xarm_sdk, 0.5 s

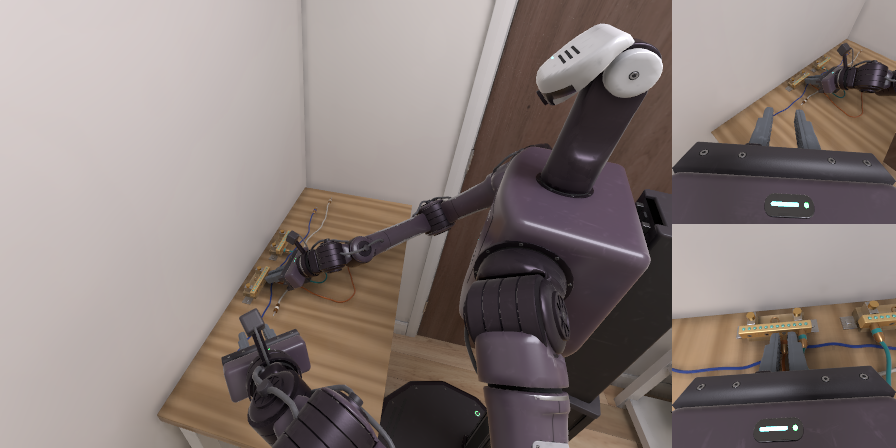R 605 90 38, 79 20 -58, 24 -97 0, 10. L 416 352 236, 71 -50 -50, -57 -82 0, 28. Base. Camera 153 578 730, 37 -70 -61, -87 -49 3
right.set_servo_cartesian([604.9, 90.4, 38.1, -179.9, -54.2, 13.8])
right.set_gripper_position(75)
left.set_servo_cartesian([416.0, 351.5, 236.4, 179.4, -60.0, -34.5])
left.set_gripper_position(214)
base.move(0.0, 0.0, 0.0)

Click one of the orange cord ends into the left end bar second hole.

right.set_servo_cartesian([605.4, 90.2, 38.9, -179.7, -54.9, 13.6])
right.set_gripper_position(191)
left.set_servo_cartesian([416.1, 351.5, 236.4, 179.4, -60.0, -34.5])
base.move(-0.1, 0.0, 0.0)
